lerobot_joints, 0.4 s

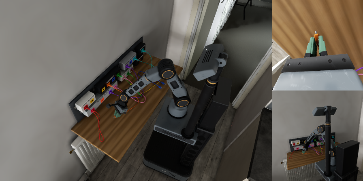R joints -28 20 118 32 23 -56, 451 252 976, 23 35 -91, 84 -55 -1, 11. Torso joints 528. Base. Camera 34 859 2099, 26 -59 -76, -92 -40 0
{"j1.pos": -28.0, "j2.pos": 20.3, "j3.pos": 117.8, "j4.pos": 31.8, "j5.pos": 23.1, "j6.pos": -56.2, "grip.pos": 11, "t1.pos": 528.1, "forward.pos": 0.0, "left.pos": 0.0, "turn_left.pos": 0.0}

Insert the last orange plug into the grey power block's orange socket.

{"j1.pos": -26.2, "j2.pos": 21.1, "j3.pos": 116.0, "j4.pos": 16.7, "j5.pos": 19.3, "j6.pos": -27.0, "grip.pos": 0, "t1.pos": 528.1, "forward.pos": 0.0, "left.pos": 0.0, "turn_left.pos": 0.0}
